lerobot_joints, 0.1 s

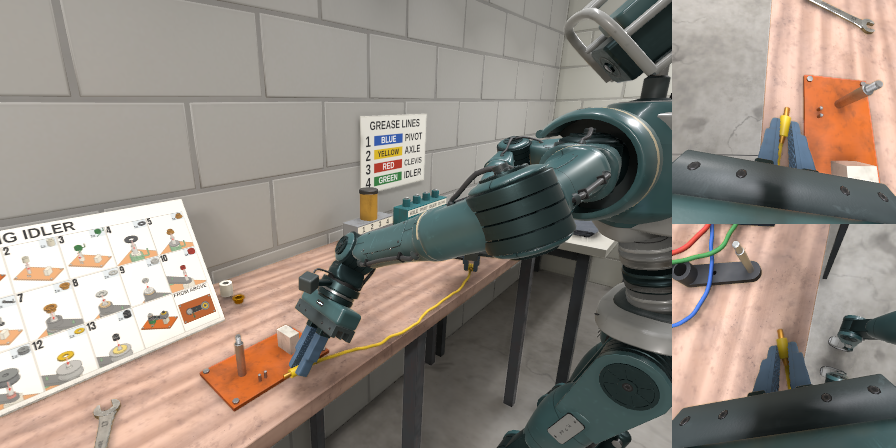R joints 85 -13 -112 91 -102 99 167, 340 45 37, 24 -43 -87, -87 -49 0, 13. L joints 91 102 -117 108 -137 73 109, 281 642 51, 3 59 -81, 100 -5 0, 12. Torso joints 442. Base. Camera -170 912 451, 75 -59 -29, -62 -78 -3
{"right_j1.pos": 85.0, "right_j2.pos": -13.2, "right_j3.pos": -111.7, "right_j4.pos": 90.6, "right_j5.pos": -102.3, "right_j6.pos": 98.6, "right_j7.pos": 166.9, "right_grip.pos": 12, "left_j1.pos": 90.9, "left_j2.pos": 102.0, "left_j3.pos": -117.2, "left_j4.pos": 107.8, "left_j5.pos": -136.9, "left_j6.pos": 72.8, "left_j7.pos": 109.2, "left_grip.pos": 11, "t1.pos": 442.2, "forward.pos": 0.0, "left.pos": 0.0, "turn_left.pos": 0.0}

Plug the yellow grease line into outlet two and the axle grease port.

{"right_j1.pos": 89.6, "right_j2.pos": -11.2, "right_j3.pos": -108.3, "right_j4.pos": 94.6, "right_j5.pos": -100.2, "right_j6.pos": 100.9, "right_j7.pos": 163.6, "right_grip.pos": 0, "left_j1.pos": 92.4, "left_j2.pos": 105.3, "left_j3.pos": -109.1, "left_j4.pos": 113.7, "left_j5.pos": -134.5, "left_j6.pos": 79.4, "left_j7.pos": 101.1, "left_grip.pos": 0, "t1.pos": 442.5, "forward.pos": -0.2, "left.pos": 0.0, "turn_left.pos": 0.0}
